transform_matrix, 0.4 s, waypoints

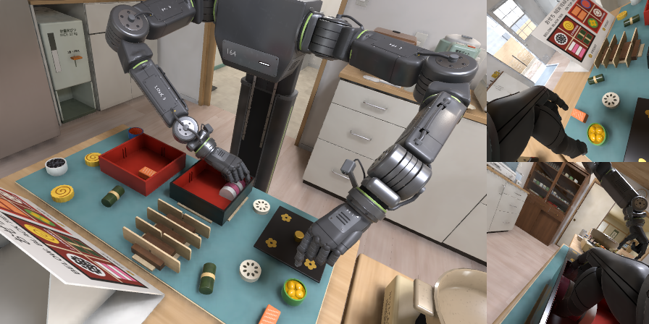R 356 141 766, -21 36 -91, -1 93 37, 34, tips 13 7 105, 13 72 105, 5 37 62, -8 34 56, -18 33 50. L 557 403 871, 0 0 -100, -87 50 0, 40, tips 12 -4 105, 12 -75 106, 5 -37 63, -8 -34 55, -18 -33 50. Base. Camera 927 381 1281, -75 -31 -59, -48 86 17
right matrix: -0.978 -0.005 -0.210 0.356 -0.083 0.928 0.363 0.141 0.193 0.372 -0.908 0.766; gripper: 0.034; thumb: 0.013 0.007 0.105; index: 0.013 0.072 0.105; middle: 0.005 0.037 0.062; ring: -0.008 0.034 0.056; little: -0.018 0.033 0.050
left matrix: -0.501 -0.866 -0.003 0.557 -0.866 0.501 0.003 0.403 -0.001 0.004 -1.000 0.871; gripper: 0.040; thumb: 0.012 -0.004 0.105; index: 0.012 -0.075 0.106; middle: 0.005 -0.037 0.063; ring: -0.008 -0.034 0.055; little: -0.018 -0.033 0.050
base: 0.000 0.000 0.000

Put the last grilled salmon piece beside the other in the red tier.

right matrix: -0.978 0.004 -0.207 0.357 -0.073 0.929 0.363 0.134 0.194 0.371 -0.908 0.807; gripper: 0.035; index: 0.013 0.073 0.105; middle: 0.005 0.037 0.061; ring: -0.008 0.034 0.055
left gripper: 0.043; thumb: 0.013 -0.001 0.105; index: 0.012 -0.077 0.106; ring: -0.008 -0.033 0.055; little: -0.018 -0.033 0.049
